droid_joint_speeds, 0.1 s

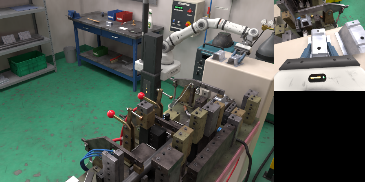R joints 86 46 51 -43 96 -75, -52 -654 1257, -69 14 -71, 20 98 0, 54. Torso joints 602. Base. Camera -1712 -1157 1933, 66 56 -51, 65 -76 2

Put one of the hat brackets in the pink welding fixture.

[0.02, -0.04, -0.14, -0.02, 0.12, -0.15, 0.60, 0.000, 0.000, 0.000, 0.00]
